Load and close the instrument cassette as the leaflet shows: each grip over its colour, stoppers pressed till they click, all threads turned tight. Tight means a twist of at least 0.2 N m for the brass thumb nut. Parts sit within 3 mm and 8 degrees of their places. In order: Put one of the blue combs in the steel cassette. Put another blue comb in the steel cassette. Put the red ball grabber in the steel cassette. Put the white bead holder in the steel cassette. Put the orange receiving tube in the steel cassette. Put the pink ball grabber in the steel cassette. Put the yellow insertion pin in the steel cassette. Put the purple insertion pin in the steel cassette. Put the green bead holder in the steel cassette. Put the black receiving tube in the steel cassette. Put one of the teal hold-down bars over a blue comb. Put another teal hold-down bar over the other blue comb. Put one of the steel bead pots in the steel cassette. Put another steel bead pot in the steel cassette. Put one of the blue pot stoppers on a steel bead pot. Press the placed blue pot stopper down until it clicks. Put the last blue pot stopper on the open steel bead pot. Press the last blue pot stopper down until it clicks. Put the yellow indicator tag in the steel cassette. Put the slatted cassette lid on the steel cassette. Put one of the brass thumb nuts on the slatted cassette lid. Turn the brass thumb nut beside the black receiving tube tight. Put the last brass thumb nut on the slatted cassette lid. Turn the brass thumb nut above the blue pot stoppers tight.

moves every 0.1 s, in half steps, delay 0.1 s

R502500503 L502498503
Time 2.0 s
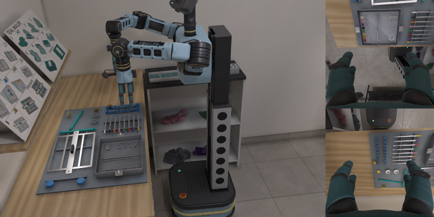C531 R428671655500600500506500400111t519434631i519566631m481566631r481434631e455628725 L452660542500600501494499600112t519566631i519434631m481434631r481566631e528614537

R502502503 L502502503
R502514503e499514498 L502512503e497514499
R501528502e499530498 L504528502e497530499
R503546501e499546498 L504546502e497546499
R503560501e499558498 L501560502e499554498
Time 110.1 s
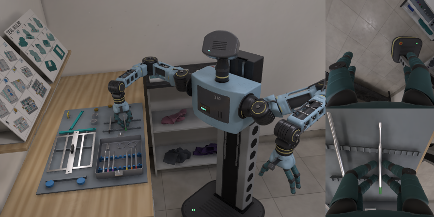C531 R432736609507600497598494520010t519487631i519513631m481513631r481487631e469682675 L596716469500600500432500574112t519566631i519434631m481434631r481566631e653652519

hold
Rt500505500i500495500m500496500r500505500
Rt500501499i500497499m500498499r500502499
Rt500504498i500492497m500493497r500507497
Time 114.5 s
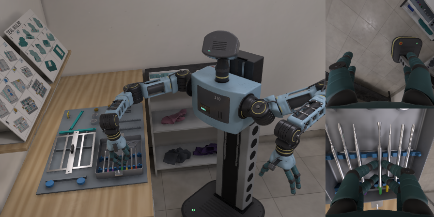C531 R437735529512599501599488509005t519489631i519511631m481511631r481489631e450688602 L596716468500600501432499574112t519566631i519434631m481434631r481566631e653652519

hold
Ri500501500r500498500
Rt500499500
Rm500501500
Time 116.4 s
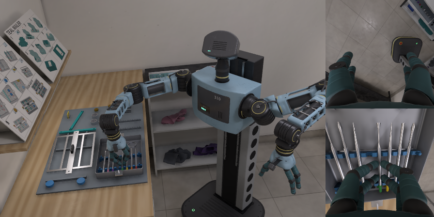C531 R438735529512599501599488509003t519490631i519509631m481510631r481490631e450688602 L596716468500600501432499574112t519566631i519434631m481434631r481566631e653652519

Rt500497500
Rt500499500m500502500r500497500
Rr500498500
Ri500501500
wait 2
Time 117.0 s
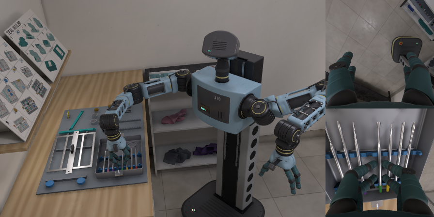C531 R438735529512599501599488509009t519488631i519513631m481513631r481486631e450688602 L596716468500600501432499574112t519566631i519434631m481434631r481566631e653652519

R499486503
R498472504
R492450520t500499500
R485436542498500501500
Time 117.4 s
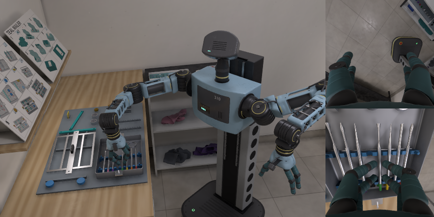C531 R437733529512599501599488509009t519488631i519513631m481513631r481486631e450687602 L596716468500600501432499574112t519566631i519434631m481434631r481566631e653652519

R476440575499500503500m500501500e481478564
R468456605499500503500t500498500i500502500m500502500r500499500e481482591
R462476624501500504500
R459492633501500504500
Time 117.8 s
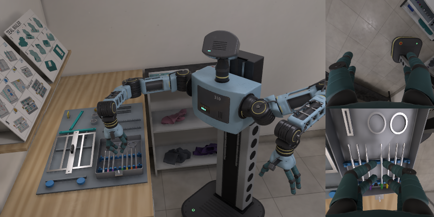C531 R433724543510600501599490509012t519485631i519514631m481514631r481486631e447683615 L596716468500600501432499574112t519566631i519434631m481434631r481566631e653652519

R458500636499500506500r500499500
R457506637499500506500r500501499
R458508639501500504500t500503499i500495498m500495498r500506498
R458508639502500506500t500502500i500498500m500498500r500501500
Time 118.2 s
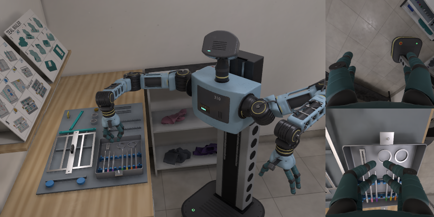C531 R426724564506600500599494509012t519485631i519514631m481514631r481487631e447684635 L596716468500600501432499574112t519566631i519434631m481434631r481566631e653652519

R458508636t500502500i500496499m500496499r500504499
R458508636502500506500t500503499i500495498m500495498r500505498
R458508636501500504500t500501500i500499500m500499500r500502500
R460510635502498506500t500499501i500502501m500503501r500497501
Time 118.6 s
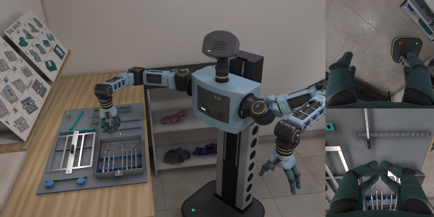C531 R419725585504600500600497509005t519489630i519510629m481509629r481491629e452685652 L596716468500600501432499574112t519566631i519434631m481434631r481566631e653652519

R461514629
R463520618502500506500
R472524593501500504500m500501501
R481524564
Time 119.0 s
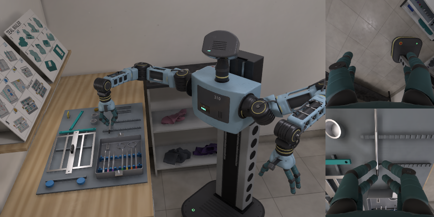C531 R412728604501600500600499510009t519487631i519512631m481513631r481487631e459684664 L596716469500600500432499574112t519566631i519434631m481434631r481566631e653652519

R492518535
hold
hold
hold
